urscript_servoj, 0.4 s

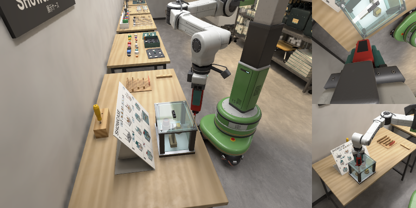R joints -5 91 -95 87 91 -85 137, 789 400 343, 1 -1 -100, -71 -70 0, 46. Torso joints 592. Base. Camera 1189 867 768, -33 -73 -60, -90 44 -4
servoj([-0.0923, 1.5883, -1.6663, 1.5110, 1.5876, -1.4858, 2.3914])
rq_move(129)
set_torso([0.592])
set_base([0.000, 0.000, 0.0000])

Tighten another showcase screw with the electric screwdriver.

servoj([-0.0898, 1.6036, -1.6459, 1.5152, 1.6011, -1.5068, 2.3923])
rq_move(156)
set_base([0.000, 0.000, -0.0001])
